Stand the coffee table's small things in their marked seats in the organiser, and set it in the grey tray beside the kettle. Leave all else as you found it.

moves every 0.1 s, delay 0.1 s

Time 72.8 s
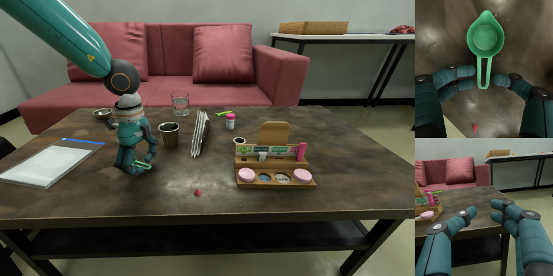C532 R610562294508500600600504492021t500480646i512518647m488518646e603521173 L456582345500600500540500592024t500521630i512481631m488480631e413466322 E514532

Lt500498500i500505500m500506500
Lt500497500i500505500m500506500
Lt500496500i500505500m500506500
Lt500496500i500505500m500506500
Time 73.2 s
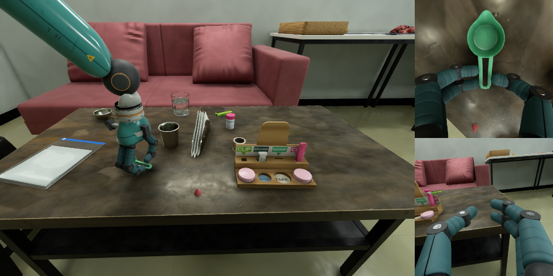C532 R610562294508500600600504492021t500480646i512518647m488518646e603521173 L456582345500600500540500592015t500519630i512486631m488486631e413466322 E514532

Lt500500499i500501499m500501499
Lt500497497i500502498m500503497
hold
L500498500t500495498i500502499m500504498
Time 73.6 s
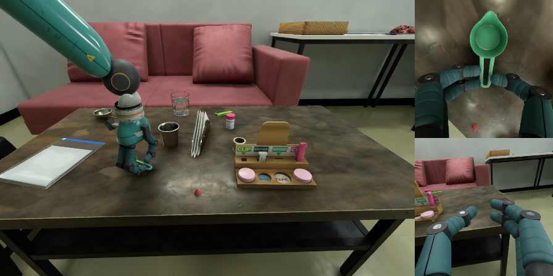C532 R610562294508500600600504492021t500480646i512518647m488518646e603521173 L456582345500600500540500592013t500518630i512488631m488488631e413466322 E514532

L500491500t500496498
L500482500
L500480500
L500482500
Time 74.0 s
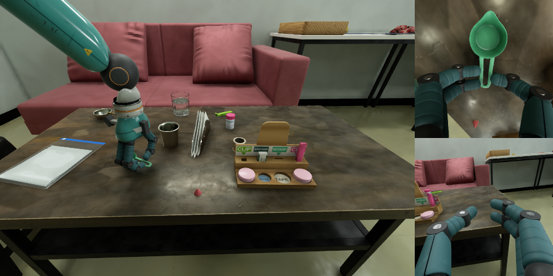C532 R610562294508500600600504492021t500480646i512518647m488518646e603521173 L456578345500600500540500592013t500518630i512488631m488488631e412464322 E514532

L500490500
hold
L500500500
hold
R499499500499499500500t500496500i500504500m500504500 L500499500500499500500
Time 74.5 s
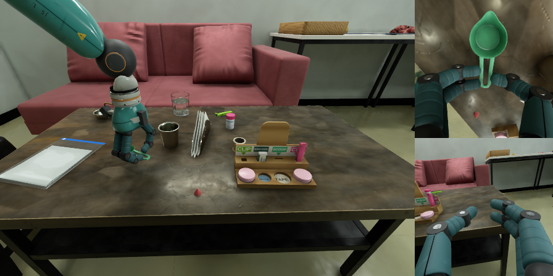C532 R610562294508500600600504492021t500480646i512518647m488518646e603521173 L456573345500600500540500592013t500518630i512488631m488488631e410461321 E514532

R492495502495496499500t500488500i500512500m500513500 L501497500499494498500e498497499
R484490504490493498500t500480500i500520500m500521500 L502494500499488495500
R472485509483488496500t500480500i500520500m500520500 L502491501498482492500
R460483514479483495500m500514500 L503490501497476490500
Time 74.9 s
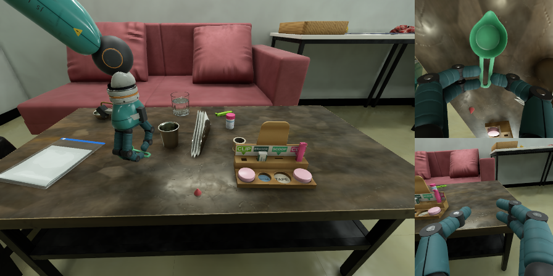C532 R605559295500511599600501499048t500467646i512531647m488532647e605519172 L456571345505600499528499596013t500518630i512488631m488488631e408460320 E514532

R451483518478480495500 L504490500494471488500
R446484521479478495500e515505530 L505490500492467486500e482499489
R445486523482478495500e522505544 L505491501490466486500e484500490
R445489524485479496500e523505555 L506492501488467486500
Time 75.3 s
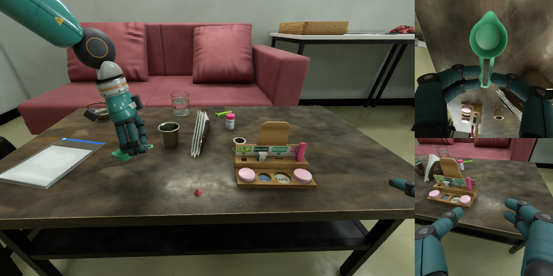C532 R583552304474541587595497530067t500457646i512541647m488541647e609519177 L459567345525597496484508598013t500518630i512488631m488488631e401459316 E514532

R444491524489480497500e518506560 L505494501486468487500
R445491525492481498500e512506562 L505494500485468487500
R445492525495481500500 L506495500483468487500
R444493525498481502500 L505495501481469487500
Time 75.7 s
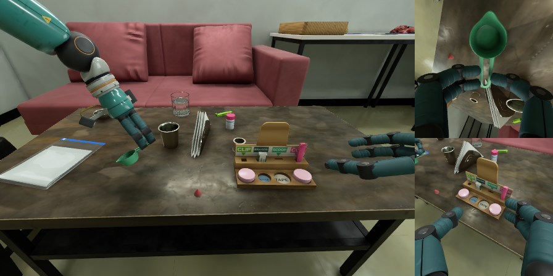C532 R558549314453555569583500556068t500457646i512541647m488542647e616522202 L462564345546588493444535575013t500518630i512488631m488488631e395462312 E514532

R445494525501481505500 L506496500479471487500
R445494526503481507500 L506496500477473488500
R445494526505481509500 L507497500475474488500
R445495525507482511500 L508497500474475488500
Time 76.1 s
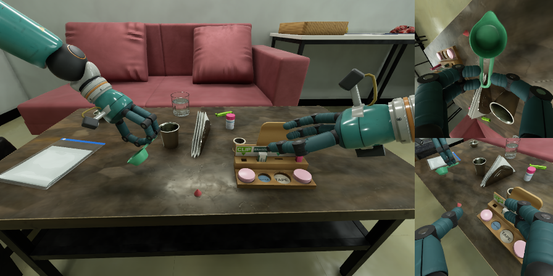C532 R533546325431549553563504578068t500457646i512541647m488542647e613525227 L465562345565575490430565530013t500518630i512488631m488488631e391467309 E514532

R446496525508482514500 L507498499473476488500
R446497525509481516500 L508498499472477488500
R451498522510483516500 L508498500471479489500
R456498518509486515500 L509498500469481489500
